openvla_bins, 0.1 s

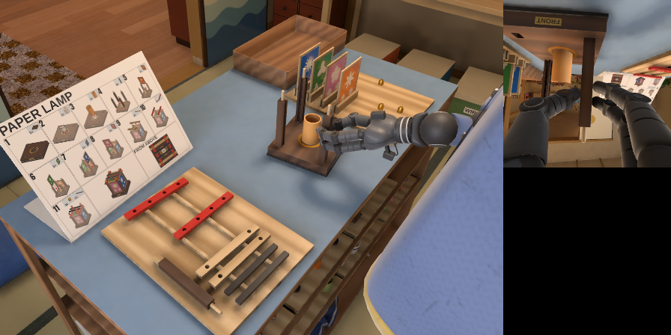R 196 -91 1080, -80 -3 60, -51 59 -63, 19, tips 0 -23 176, 15 19 178, -15 19 178. Base. Camera 797, 0 -74 -68

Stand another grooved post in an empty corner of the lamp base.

128 128 128 128 128 128 52 128 126 128 128 130 128 128 130 128 128 128 128
